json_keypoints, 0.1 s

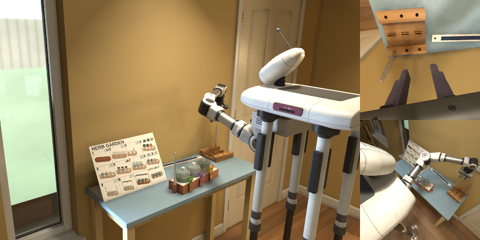R 807 -231 284, 19 3 -98, -14 99 0, 37. Base. Camera -710 1349 900, 74 -62 -28, -64 -77 3
{"arm": {"points": [783.4, -234.3, 401.5, 810.6, -258.8, 283.7, 802.8, -202.6, 283.9]}, "base": [0.0, 0.0, 0.000]}

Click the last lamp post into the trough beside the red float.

{"arm": {"points": [807.0, -281.6, 388.2, 834.9, -306.4, 270.7, 827.3, -250.2, 270.6]}, "base": [-0.1, 0.1, 0.000]}
